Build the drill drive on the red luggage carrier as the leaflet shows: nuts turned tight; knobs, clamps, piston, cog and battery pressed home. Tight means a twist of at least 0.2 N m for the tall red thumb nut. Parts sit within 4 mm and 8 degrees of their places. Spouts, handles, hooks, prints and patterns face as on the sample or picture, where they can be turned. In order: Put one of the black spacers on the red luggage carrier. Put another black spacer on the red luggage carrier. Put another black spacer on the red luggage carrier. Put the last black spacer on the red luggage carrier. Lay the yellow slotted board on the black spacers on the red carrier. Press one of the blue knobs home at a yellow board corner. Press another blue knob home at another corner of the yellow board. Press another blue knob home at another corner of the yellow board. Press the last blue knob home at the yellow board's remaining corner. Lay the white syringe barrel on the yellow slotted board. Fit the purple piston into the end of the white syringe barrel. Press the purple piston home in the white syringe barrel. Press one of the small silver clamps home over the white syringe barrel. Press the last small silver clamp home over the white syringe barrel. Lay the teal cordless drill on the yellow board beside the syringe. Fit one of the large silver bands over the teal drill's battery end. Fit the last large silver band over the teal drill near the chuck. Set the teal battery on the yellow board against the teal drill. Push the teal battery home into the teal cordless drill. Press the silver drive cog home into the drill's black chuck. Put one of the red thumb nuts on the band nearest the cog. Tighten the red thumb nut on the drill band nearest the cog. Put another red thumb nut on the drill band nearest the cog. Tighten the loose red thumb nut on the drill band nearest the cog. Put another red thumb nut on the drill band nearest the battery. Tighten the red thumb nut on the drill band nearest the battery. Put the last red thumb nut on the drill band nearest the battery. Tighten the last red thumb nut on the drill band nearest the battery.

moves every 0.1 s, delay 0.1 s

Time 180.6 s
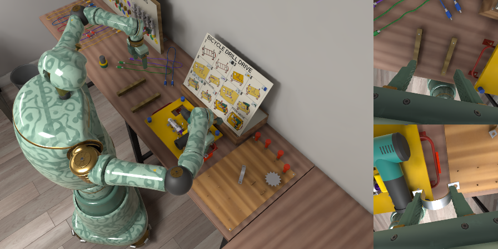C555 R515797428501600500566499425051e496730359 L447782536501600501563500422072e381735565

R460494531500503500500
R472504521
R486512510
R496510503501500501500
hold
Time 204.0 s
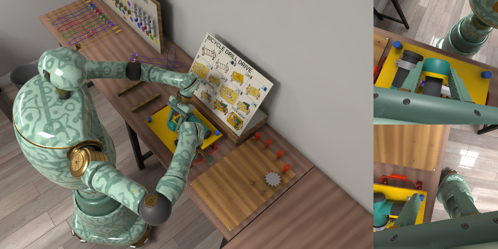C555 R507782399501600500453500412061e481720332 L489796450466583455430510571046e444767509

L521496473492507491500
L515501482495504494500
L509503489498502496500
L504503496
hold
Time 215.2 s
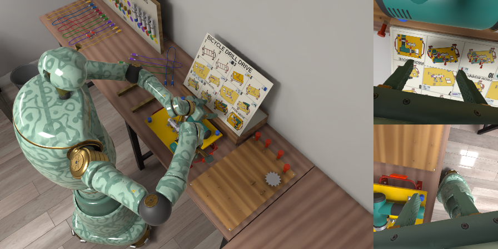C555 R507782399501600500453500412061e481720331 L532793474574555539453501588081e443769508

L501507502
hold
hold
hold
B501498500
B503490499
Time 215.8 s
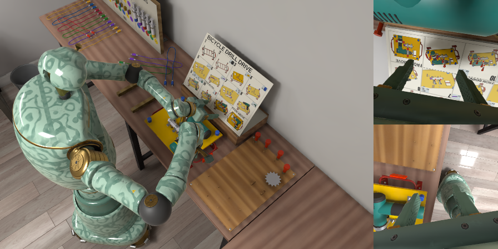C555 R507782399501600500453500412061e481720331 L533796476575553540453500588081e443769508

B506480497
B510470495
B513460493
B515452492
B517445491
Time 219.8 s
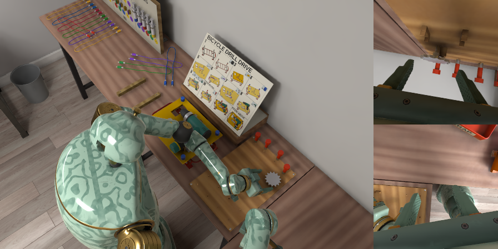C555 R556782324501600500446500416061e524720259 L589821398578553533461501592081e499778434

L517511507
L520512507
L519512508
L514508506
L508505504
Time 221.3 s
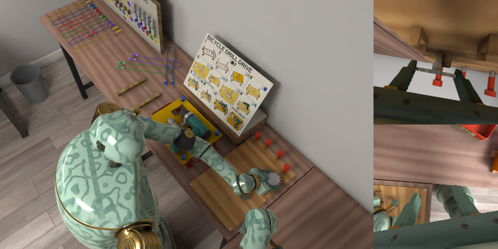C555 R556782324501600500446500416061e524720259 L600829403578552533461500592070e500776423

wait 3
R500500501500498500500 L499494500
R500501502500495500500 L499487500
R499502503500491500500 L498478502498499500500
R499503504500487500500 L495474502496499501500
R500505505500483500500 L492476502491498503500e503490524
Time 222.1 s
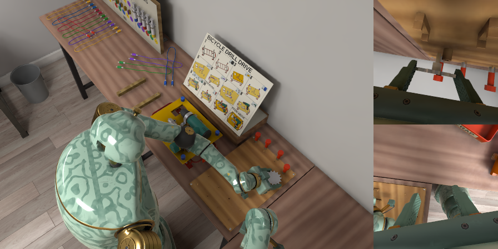C555 R557783324500600500452500412061e525720259 L600824403578553533461501592070e501775427

R500505505500481500500 L491482502485496505500
R500505505500481500500 L491485501483495507500
R500506506500481500500 L490485501482495507500
R500506506500481500500 L489487501483495507500
R500506505500480499500 L488487503483494507500
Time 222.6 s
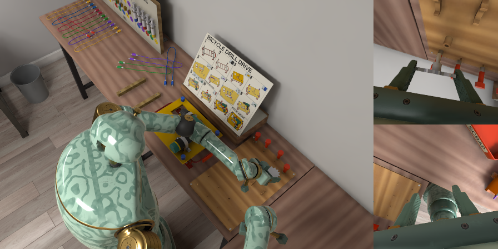C555 R557786327500600500484500401061e527723261 L595814403570567523454519587070e501771438

R500505505500480499500 L487487502483493508500
R500506505500481500460 L486488502483493508500
R500506505500481500460 L486488502484493509500
R500506505500481500466 L486489502484493509500
R500506505500481500500 L486488502484493509500
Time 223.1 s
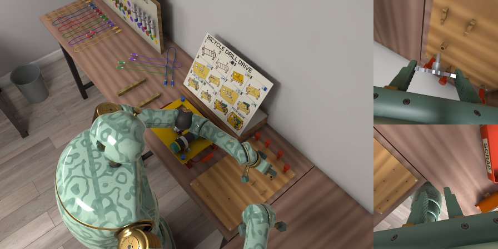C555 R557789330500600500521499402021e530726263 L588808405557582507440536571070e500770445

R500506504500481500500 L485489502485492510500
R500506504500481500500 L485488502485492510500
R500506504500481500500 L485488502485492511500
R499507504500481500500 L485488503486492511500
R500507504501481500500 L485488502486492511500
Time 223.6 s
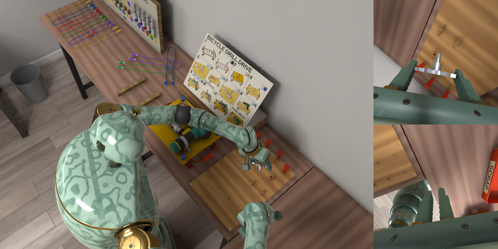C555 R558793333500600499554499416012e532729265 L581802406542590489424541551070e499769450

R500507504501481500500 L485487501486492512500
R500507503500480500500 L485487502487491512500
R500507503500481500500 L485487503487491513500
R500507503500481499500 L485487502487492513500
R499507503500481499500 L486487502488492513500
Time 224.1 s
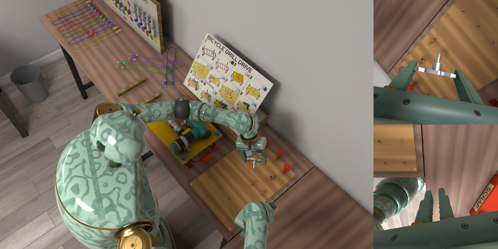C555 R558796334500600500579500438012e534733267 L574796407527593473411534530070e498766455

R499507502500481500500 L486487502489492514500
R500507502500481500500 L485486502489492514500
R500508502500481500500 L485486502489492514500
R499507502500481500500 L487487502490493513500
R499508501500481500500 L489490502492495511500
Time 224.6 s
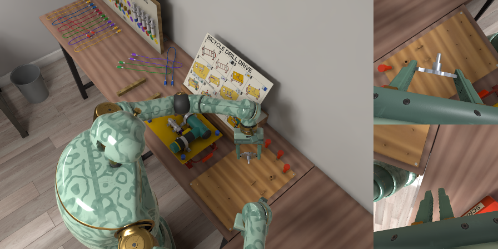C555 R558801336500600500596500473012e535736268 L565788408507589455401513509070e497762459

R500512501500484500500 L492493501495496508500
R500515502500489500500 L495495501497498505500
R500516501
R499514500
R499508499
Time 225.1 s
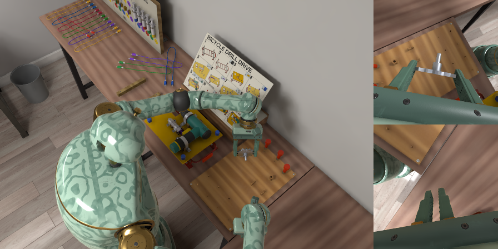C555 R558808337500600499600500498012e536741269 L562785409499585447400500502070e497760461

hold
hold
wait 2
R499499500500499500500
B500501506
L499499500 B500503517
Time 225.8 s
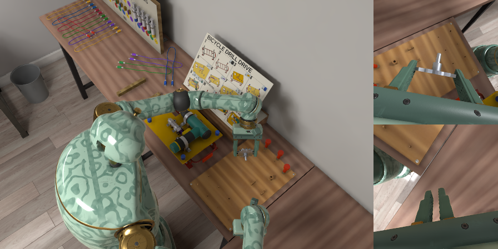C555 R558810337500600500600500498012e536742269 L562785409499585447400500503070e497760461

B500505530
B500506542
B500508553
B500509561
B500510567
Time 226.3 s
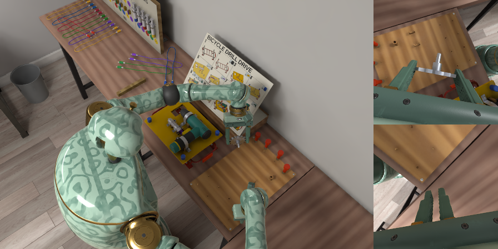C555 R559810355500600500599500511012e545742285 L554785427505585447400500490070e483760470

B499511573
B499512577
B500512577
B500512576
B499512573
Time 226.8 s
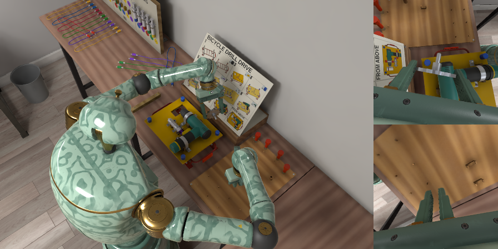C555 R554810394500600499593500537012e560742323 L530785462520585451407500464070e450760485

B499511569
B500509561
R500499499501500500500 B500508551
R501500499 B500506541
B500504529
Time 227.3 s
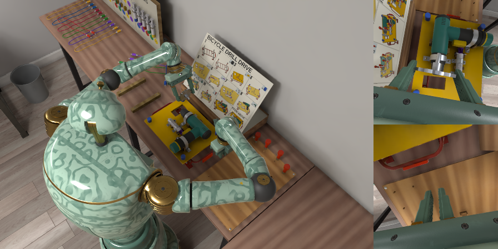C555 R541810426500600500581500558012e564742358 L501785487531585457418500442070e417760489

B500503517
hold
hold
hold
hold
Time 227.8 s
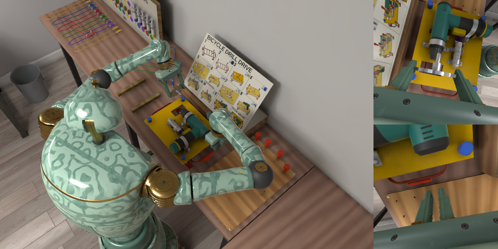C555 R536810434500600500578500563012e563742367 L493785491533585459422500438070e410760489

hold
R496499508 L499508499
R493500516 L500517497
R491500520 L500522498
R492500518 L499521500
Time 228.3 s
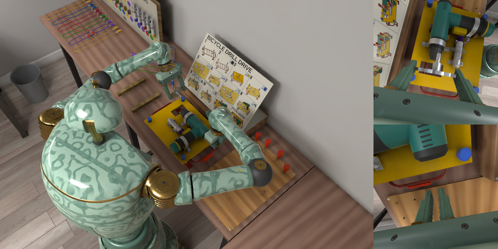C555 R535810437500600500578500563012e562742371 L493789491533585459422500438070e409762489

R495499511 L499513499
L500503499500499500500
hold
hold
R499500501 L499504500
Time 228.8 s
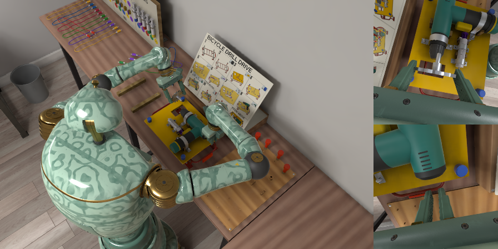C555 R533810442500600500578500563012e561742376 L493795490534585459422500437070e409766488

R498501503 L498510501
R496502505 L498519501
R494503507 L499525501500501500500
R493504509 L499529500
R493504509 L500529500
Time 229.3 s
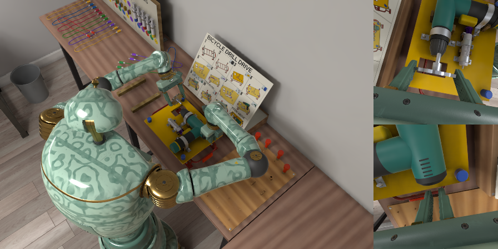C555 R531811444500600500578500563012e560743379 L493803491533585458422500437070e409770486

R495503506 L500522500
R497501503 L500513499
R499500501 L499505499
hold
hold
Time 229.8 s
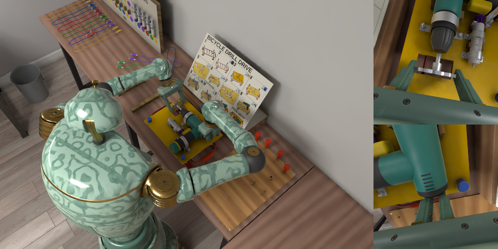C555 R529813447500600500578500563012e559744382 L493813491533585459422500438070e409775484

hold
L501499499
L502499498
L502499497
L502499496
L503499495
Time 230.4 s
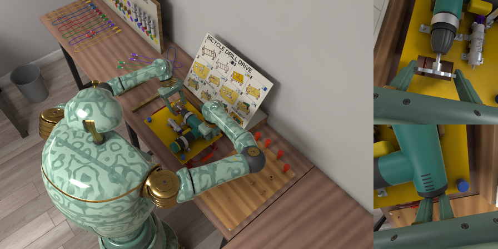C555 R529813447500600500578500563012e559744382 L494813490533585459422500438070e409775484

L504499495
L504499495
L503499495
L503499495
L503499495
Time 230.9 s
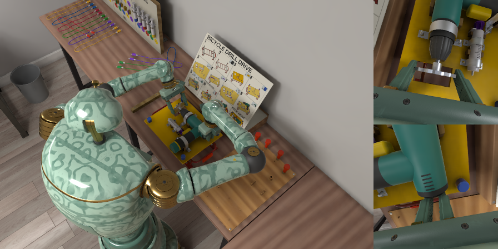C555 R529813447500600500578500563012e559744382 L496813488533585459422500438070e411775483

L503499495
L502499496
L500499499500500500500
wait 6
R498499501 L501499498
R497499503 L502499497
L503499495
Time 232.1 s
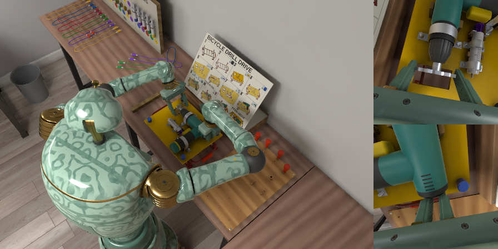C555 R529813447500600500578500563012e559744382 L496813487533585459422500437070e411775483

R496500503 L504499494
L504499494499501499500
hold
hold
R495500504 L505499492
R495500505 L506499491
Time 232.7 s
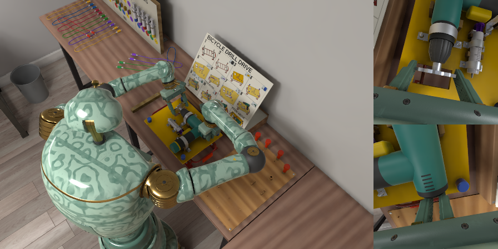C555 R529813447500600500577500563012e559744383 L496813487532585459422500438070e411775483

hold
hold
R494500506 L507499490
R493500507 L508499489
L508499489
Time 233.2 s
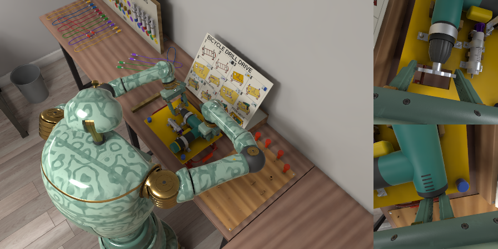C555 R530813447501600499577500563012e559743383 L496813487532586460422500437070e411775483

hold
hold
R499500500 L503499495
R504500495 L499499500
R505500494 L497499502
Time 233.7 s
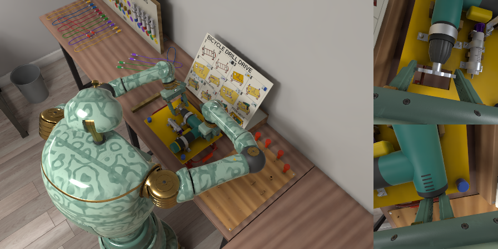C555 R530813447500600500577500563012e559744382 L496813487532585459422500438070e411775483

hold
R500499499
hold
hold
hold
L499499500500500500511
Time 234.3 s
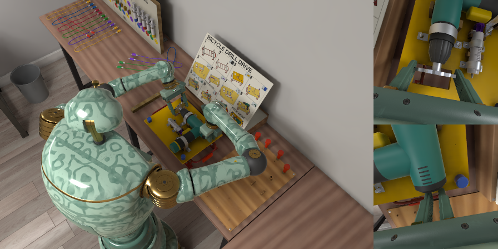C555 R531813446500600500578500563012e560744380 L496813487533585459422500438070e411775483

L500499499
hold
hold
hold
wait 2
R503492498 L499491500
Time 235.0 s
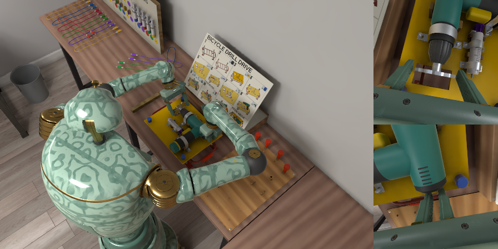C555 R531813446500600500578500563012e560744380 L496813487533585459422500438081e411775483

R509485496500499500524 L498481500
R524484491500496500500 L490469501500496503500
R540489485500493500500 L479464503501492506500
R549494481500491500500 L468468505502489509500
R550498480500490500500 L459477506501486511500
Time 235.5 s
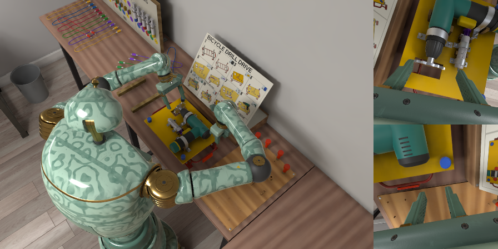C555 R544807441500600500573500568036e562742373 L490800488531587463427497432081e407769487

R552500481500490499500 L453483507501485512500
R551500481500491499500 L452488507502485512500
R553500481500491499500 L450490507503484512500
R552501481500490499500 L451491507503484511500
R551501481500490499500 L451491507503484511500
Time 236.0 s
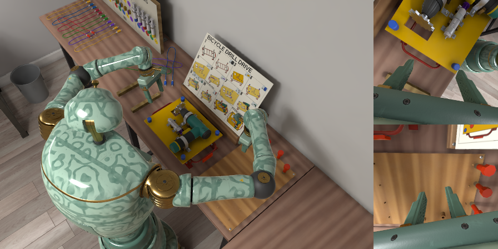C555 R569807432500600500561500579036e564744360 L468792492522594474449488415081e386760494

R552500481500491499500 L450490508503483510500
R553500480500491500500 L450490507504483510500
R552500481500490499500 L451490507505483509500
R551501482500490499500e499500509 L451490508505483509500
R549500483500491499500 L450490508505483509500
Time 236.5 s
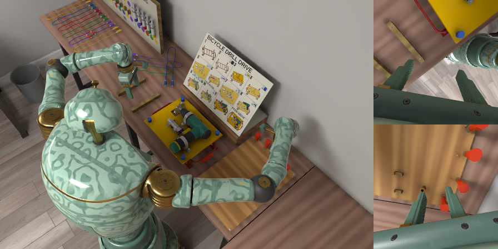C555 R600807420499600500544500590036e564746357 L440787496511599488483490402081e365749494

R537499488500493499500 L452491507505483508500
R523500492500496499500 L454491507505484507500
R511500496 L464493505504488505500
R503499499500499499500 L476495503503492504500
L488497502502496502500
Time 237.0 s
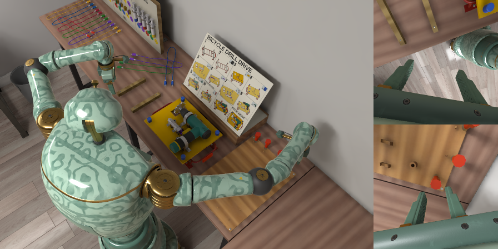C555 R614808415499600500536500593036e563747364 L418783500502600499510499400081e347741488

R500500501 L496499501
hold
hold
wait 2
R500499501
hold
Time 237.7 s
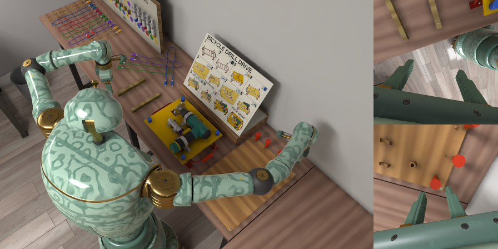C555 R614808415500600500535500594036e563747364 L416782500501600500512500401081e345741487

hold
hold
R500503499
R500507499
R500515499501498499500
R499521499
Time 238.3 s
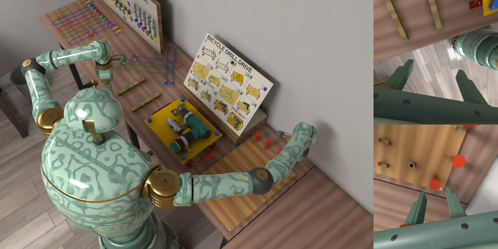C555 R614809415500600500535500594036e563747365 L416782500501600500512500401081e345741487

R499524499500498500500
R500523499
R500517499
R500510500
R500504500
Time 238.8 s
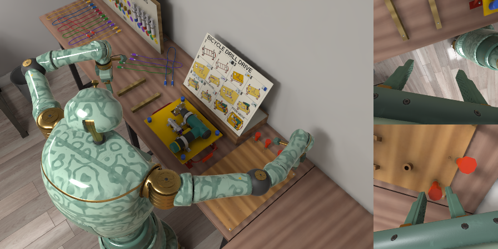C555 R614820415500600500533500595036e562752366 L416782501501600500512500401081e345741487

hold
hold
R500500499500500500479
hold
hold
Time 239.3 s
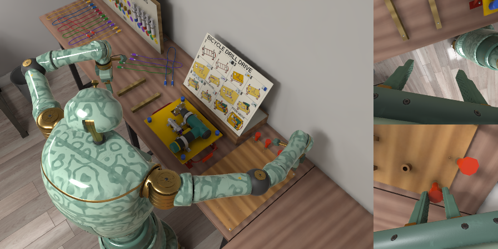C555 R614822415500600500532500595026e562753366 L416782500501600500512500401081e345741487

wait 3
R500494500
R499486500
R499472500500498500500
R497461501500494500500
R490455505500489500500
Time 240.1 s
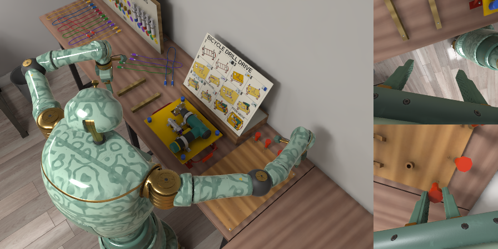C555 R614813415501600500530500595025e563750364 L416782501501600500512500401081e345741487

R482455511500484500500e502479492
R471463519500482500500
R461475526500481501500
R455488530500481501500
R453495531500481501500
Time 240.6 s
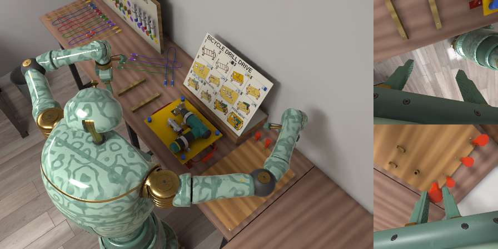C555 R600795425501600501500499600025e564742361 L416782500501600500512500401081e345741487

R453498531499481501500
R453498531500481501500
R453498531500481500500
R453498531500481500500e496497523
R454497531500482500500e495496526
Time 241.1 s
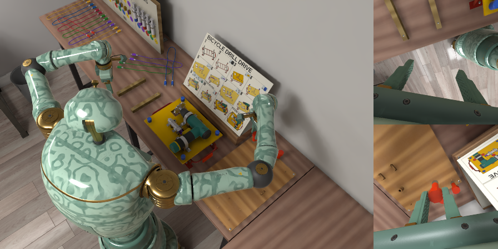C555 R578794440501600500469500595025e563742368 L416782501501600500512500401081e345741487

R454497530500482501500e493498528
R454497530500481501500
R453497531500481500500
R454498530500482500500
R454497531500482500500
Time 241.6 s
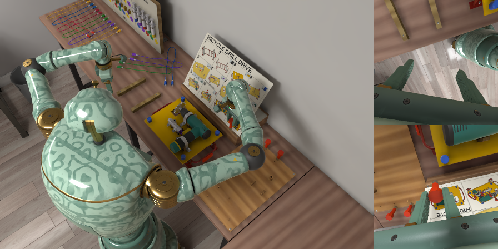C555 R550792458501600500435501576026e558741384 L416782500501600500512500401081e345741487

R454497531501481500500
R454497530501481500500
R454498530500482501500
R454500530500482501500
R460507527501485500500
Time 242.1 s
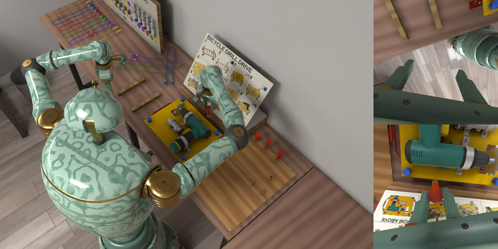C555 R525791475500600499413501550026e547742404 L416782500501600500512500401081e345741487

R468513521501488500500
R482515512501493500500
R494513504
R500507500
hold
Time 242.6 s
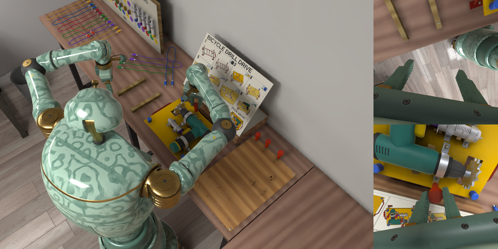C555 R514797483501600500407500536026e537746414 L416782501501600500512500401081e345741487

hold
hold
R499500499
R497500498500500501500
R496501498
R498502499
